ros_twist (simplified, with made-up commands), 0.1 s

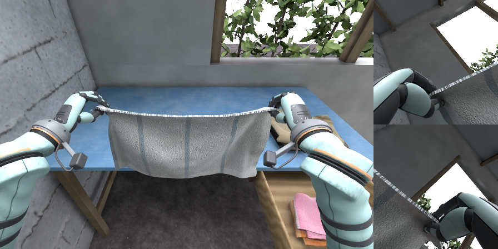R 513 -212 1135, 82 0 -58, 58 0 82, 0, tips 16 33 104, 17 44 105, 3 38 105. L 515 207 1134, 77 -34 -53, -57 0 -82, 0, tips 13 -38 102, 18 -43 104, 7 -46 104. Base. Head 0 31. Camera 142 1 1379, 78 0 -62, 0 -100 0

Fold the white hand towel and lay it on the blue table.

right_twist: {linear: {x: 0.022, y: 0.000, z: -0.010}, angular: {x: 0.00, y: 0.00, z: 0.00}}
right_gripper: {position: 0.000}
right_thumb: {thumb_x: 0.000, thumb_y: 0.000, thumb_z: 0.000}
right_index: {index_x: 0.000, index_y: 0.000, index_z: 0.000}
right_middle: {middle_x: 0.000, middle_y: 0.000, middle_z: 0.000}
left_twist: {linear: {x: 0.022, y: 0.000, z: -0.010}, angular: {x: 0.00, y: 0.00, z: 0.00}}
left_gripper: {position: 0.000}
left_thumb: {thumb_x: 0.000, thumb_y: 0.000, thumb_z: 0.000}
left_index: {index_x: 0.000, index_y: 0.000, index_z: 0.000}
left_middle: {middle_x: 0.000, middle_y: 0.000, middle_z: 0.000}
cmd_vel: {linear: {x: 0.000, y: 0.000}, angular: {z: 0.00}}
head: {pan: 0.00, tilt: 0.00}
